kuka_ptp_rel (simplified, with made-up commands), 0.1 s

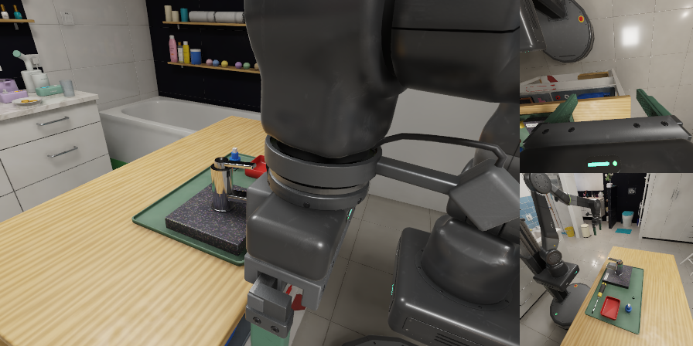R joints -69 22 85 0 73 69, 280 390 205, 0 0 -100, 0 100 0, 110. Torso joints 424. Base. Camera 241 553 419, 39 -79 -47, -89 -46 3

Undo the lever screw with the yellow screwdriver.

SET_base({forward 2.2, left -6.5, turn_left 0.17})
